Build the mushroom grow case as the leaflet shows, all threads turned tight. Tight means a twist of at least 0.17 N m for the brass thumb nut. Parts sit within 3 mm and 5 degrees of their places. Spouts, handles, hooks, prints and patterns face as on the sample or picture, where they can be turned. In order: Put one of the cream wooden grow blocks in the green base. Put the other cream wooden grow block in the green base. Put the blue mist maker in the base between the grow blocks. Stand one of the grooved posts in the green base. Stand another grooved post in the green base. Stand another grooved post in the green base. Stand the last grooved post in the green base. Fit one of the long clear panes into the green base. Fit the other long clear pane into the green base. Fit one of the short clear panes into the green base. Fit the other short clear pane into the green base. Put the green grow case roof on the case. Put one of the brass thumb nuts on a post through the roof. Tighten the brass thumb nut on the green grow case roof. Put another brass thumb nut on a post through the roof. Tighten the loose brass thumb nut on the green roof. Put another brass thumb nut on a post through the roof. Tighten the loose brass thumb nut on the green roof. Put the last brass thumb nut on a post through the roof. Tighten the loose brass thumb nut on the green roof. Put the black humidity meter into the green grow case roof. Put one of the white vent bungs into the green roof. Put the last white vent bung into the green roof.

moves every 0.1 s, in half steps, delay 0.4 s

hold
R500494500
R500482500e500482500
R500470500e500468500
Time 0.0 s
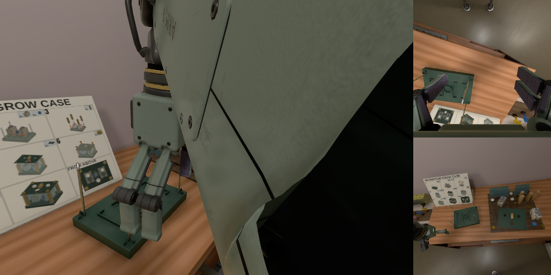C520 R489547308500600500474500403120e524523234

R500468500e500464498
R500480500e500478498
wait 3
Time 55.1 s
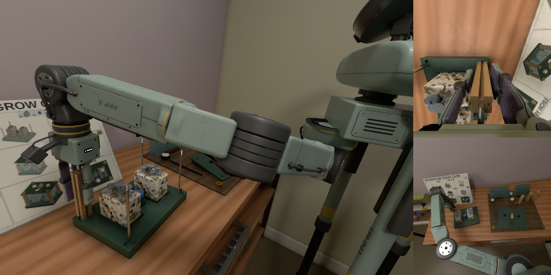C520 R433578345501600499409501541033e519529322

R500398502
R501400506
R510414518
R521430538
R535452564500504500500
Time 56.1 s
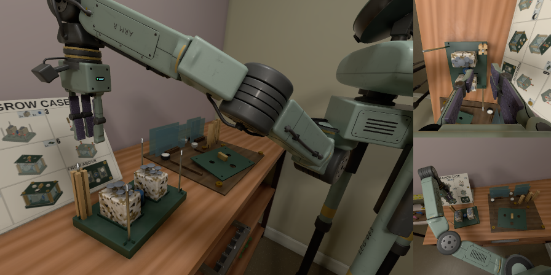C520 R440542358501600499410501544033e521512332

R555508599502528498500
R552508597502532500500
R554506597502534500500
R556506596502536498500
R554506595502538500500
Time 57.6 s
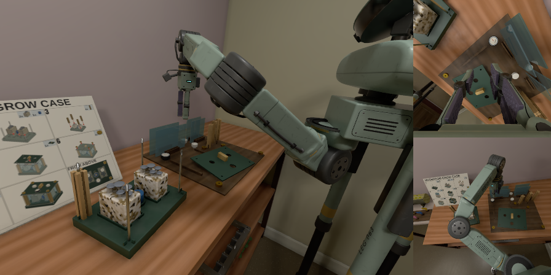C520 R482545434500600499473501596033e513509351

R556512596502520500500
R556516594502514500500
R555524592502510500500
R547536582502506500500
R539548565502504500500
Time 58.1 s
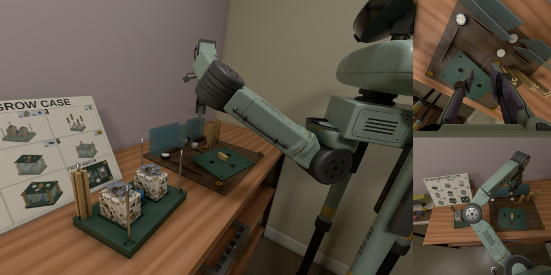C520 R499547463500600499501501600033e507512377

R523546538
R510536518
R501520504
R500508500
hold
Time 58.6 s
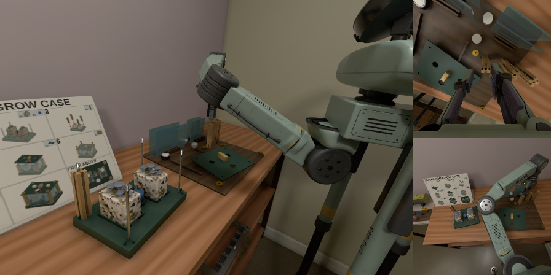C520 R510556481501600499507501600033e507514393

hold
R500518498
R500538498
R498556498
R500566500
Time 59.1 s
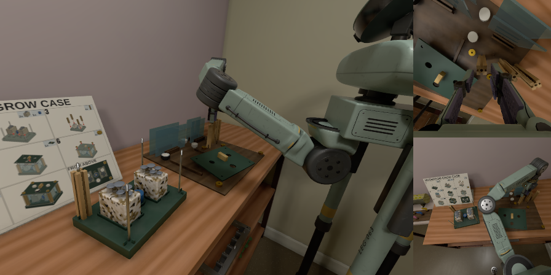C520 R510560483500600500507500600033e507516394

R500568500500500502500e485534497
R500562500
R500548500500500500500
R500534500
R500516502
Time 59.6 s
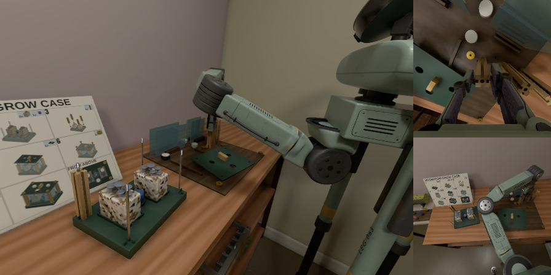C520 R510573482500600500507500600033e504520393

hold
hold
hold
R500500500500500500478
hold
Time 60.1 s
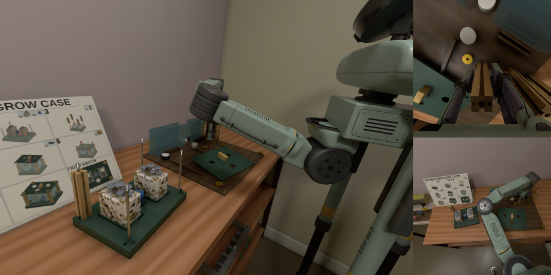C520 R510582483500600500507500600033e502526393

hold
hold
hold
hold
hold
hold
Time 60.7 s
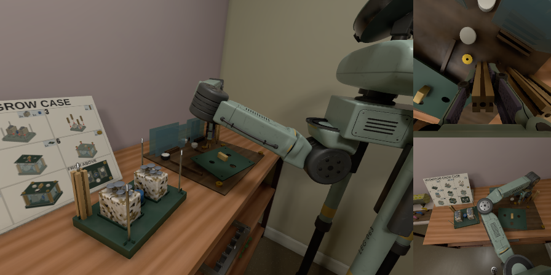C520 R510582483500600500507500600022e502526393

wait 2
R500480500
R500458500
R500434498
R499418494
R490414474
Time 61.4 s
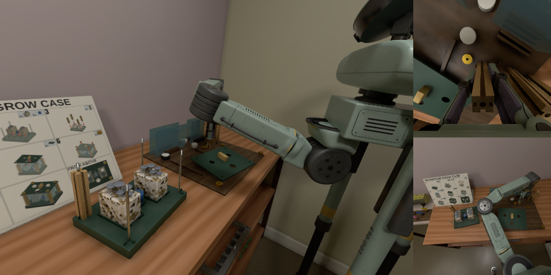C520 R510582483500600500507500600022e502525393

R481420451500502500500
R470432429500508500500
R464446414500516500500
R461460408498522500500
R460468404498528498500e497510421
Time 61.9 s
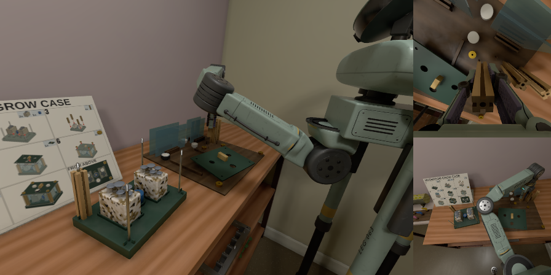C520 R510565480500600500507500600022e505518391

R458474401498536498500e497518421
R457478399498542500500e499522420
R459482400498546500500
R458484401498546500500
R458484401498544500500e522502423
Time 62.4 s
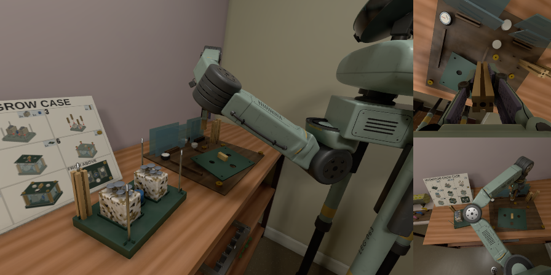C520 R501551458500600501523499597022e505515371

R457484399498546500500e530494422
R459482398500546500500e536488424
R459482398500546498500e536494431
R462484402498544500500e538490438
R461486400498544500500e536494443
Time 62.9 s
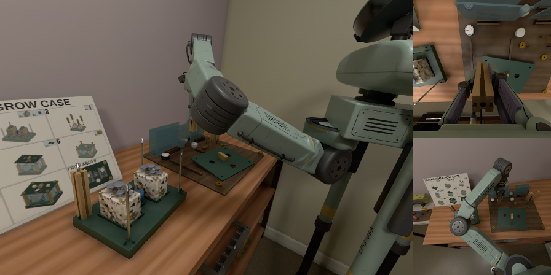C520 R489546431499600500559500580022e508520349

R463484400498544500500e542490448
R463484398500546500500e540496450
R465486399500546500500e541490456
R467486397498546500500e538494459
R471488398498544500500e539490465
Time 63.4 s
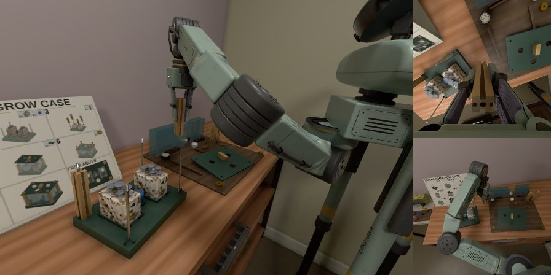C520 R478540400500600500589500545022e520517328

R473490397498544500500e534496468
R476490393498546500500e532502468
R481494394500544500500e532502470
R488498392500542500500e538498469
R495500395498536502500e541498471
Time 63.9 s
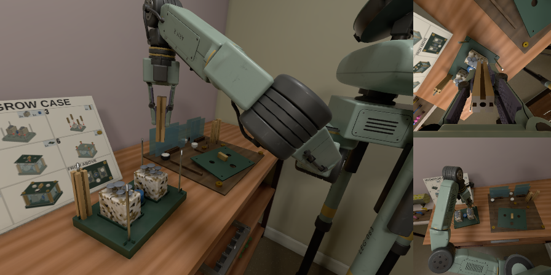C520 R470537375500600501600500509022e529516319

R496500400498530502500e536498476
R499502410500522500500e529498481
R500504434498514500500
R499506457498508500500
R500504482
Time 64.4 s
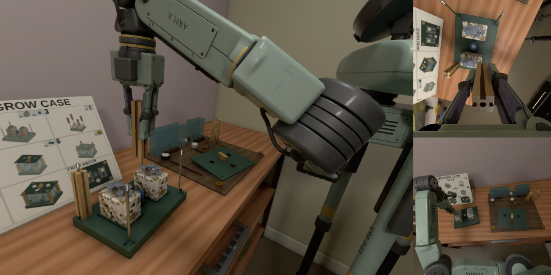C520 R466536346500600501596500470022e538516310

R501502494
hold
hold
R498502500
R498506500
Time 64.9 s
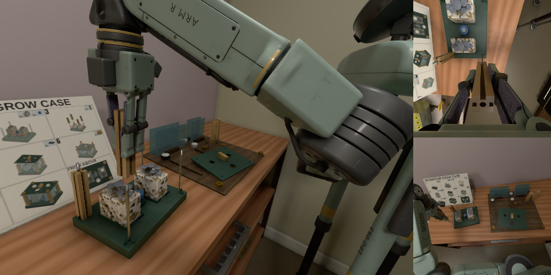C520 R466537330500600501591500459022e543517307

R500510500500500498500
R500512500
R498510502
R498510502500500498500
R500510500
R500510500
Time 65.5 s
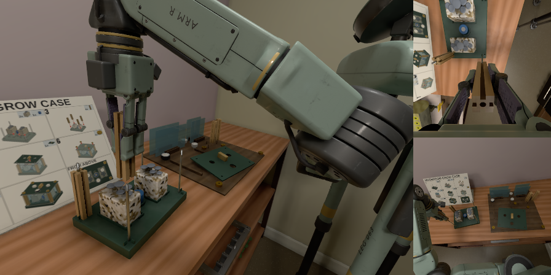C520 R466538330500600500591500459022e543517307

R500510500
R500510500
R500510500
R500510500
R500508500
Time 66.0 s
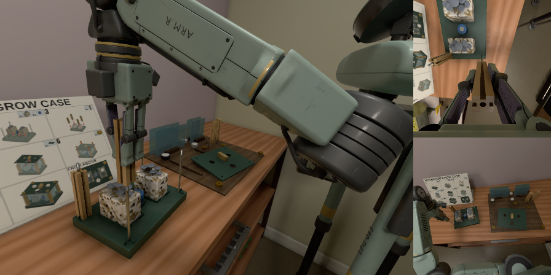C520 R466541330502600500591499459022e543519306

hold
hold
hold
R500518500e511494495
R500536500e519488494
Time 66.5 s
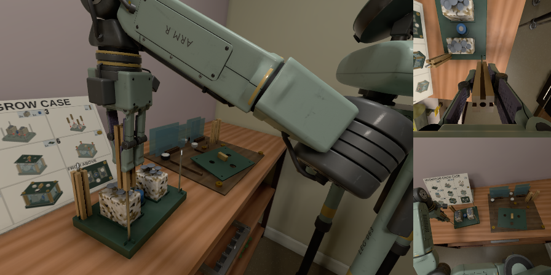C520 R466544330502600500591499459022e543520305

R500550500
R500556500
R500560500
R500560500
R500560500
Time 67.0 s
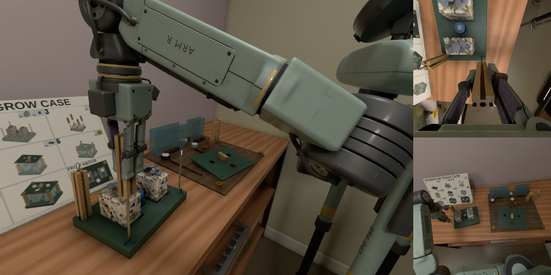C520 R466550330502600500591498459022e546519304

R500558500
R500554500
R500552500
R500540500
R500526500
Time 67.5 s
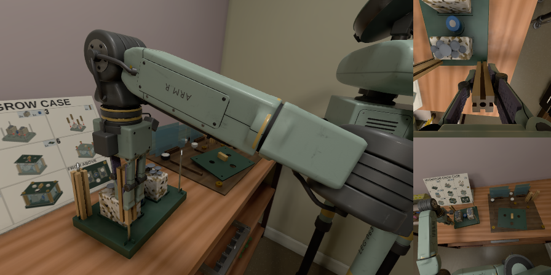C520 R466567330501600500591499459022e547528300

R500518500
R500516500
R500510500
hold
hold
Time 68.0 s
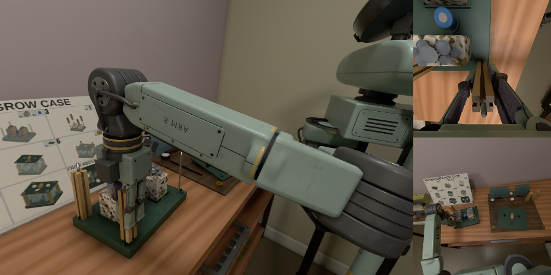C520 R466577330501600500591499459022e548532298

R500500500500500500511
hold
hold
hold
hold
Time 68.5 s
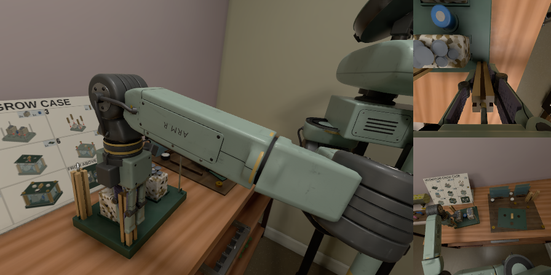C520 R466578330501600500591499459023e548533298

hold
R500482500
R500460500
R500432500
R500412500
R500398500
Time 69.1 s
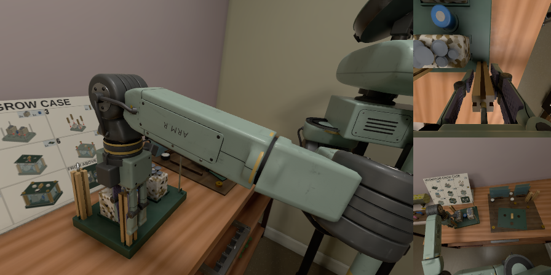C520 R466578330502600500591499459033e548533298

R501398504
R506412519
R513426540e489466523
R519442567e484478522
R526458589e480488519
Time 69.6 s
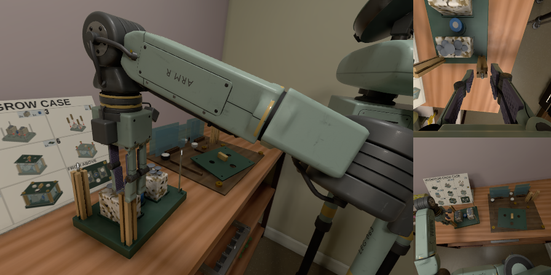C520 R466553330501600500591499459033e546521303

R530474600e480488519
R531486602
R531494604500500500500e474494522
R531500604e471498525
R532506606
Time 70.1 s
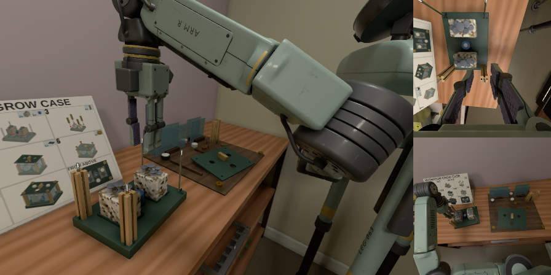C520 R471539346501600500591499459033e543516307

R531508604
R531508604
R532508606502502500500
R531508604
R531508604
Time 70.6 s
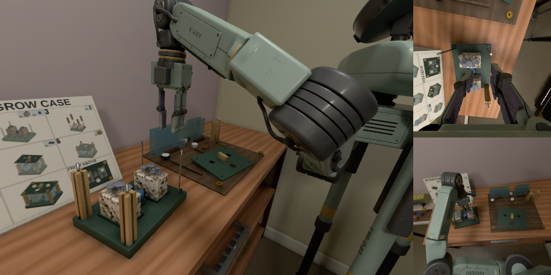C520 R479538374501600499591499459033e536513314

R531508604e453500557
R532510606502502500500e448504563
R531510604e455498567
R531508602e453508574
R532508606500502502500e455510582
